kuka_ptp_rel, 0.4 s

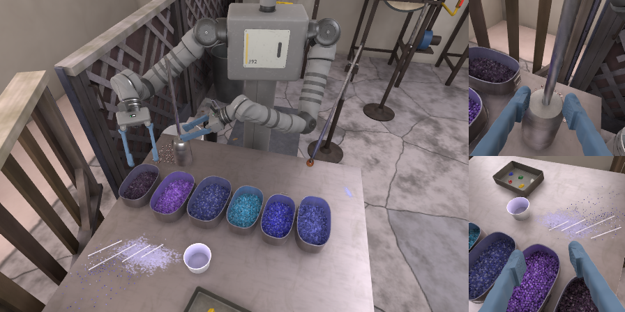R joints 22 50 3 110 89 -94 -155, 606 -404 228, 70 26 -67, 34 -94 0, 60. L joints 33 -5 -56 102 -152 73 141, 381 -309 157, 3 -88 -47, -100 -3 0, 45. Camera 1236 -92 874, -71 -2 -70, -3 100 1

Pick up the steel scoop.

L: PTP_REL {A1 -0.26, A2 -1.97, A3 -0.54, A4 -3.17, A5 -0.24, A6 -1.66, A7 -0.60}
